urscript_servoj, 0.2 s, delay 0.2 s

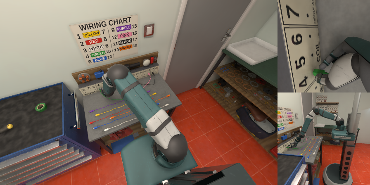R joints -23 61 91 -15 154, 702 274 54, 76 61 -22, 3 -37 -93, 3, tips 13 37 123, 15 65 126, 6 45 63. Torso joints 705. Base. Camera 11 150 828, 57 -19 -80, -32 -95 0
servoj([-0.4013, 1.0641, 1.5957, -0.2632, 2.6842])
rq_move(248)
set_thumb([0.013, 0.037, 0.123])
set_index([0.015, 0.065, 0.126])
set_middle([0.006, 0.045, 0.063])
set_torso([0.705])
set_base([0.000, 0.000, 0.0000])

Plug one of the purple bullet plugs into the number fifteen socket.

servoj([-0.4035, 0.9496, 1.7997, -0.3609, 2.3093])
rq_move(239)
set_thumb([0.015, 0.032, 0.124])
set_index([0.015, 0.063, 0.126])
set_middle([0.006, 0.043, 0.067])
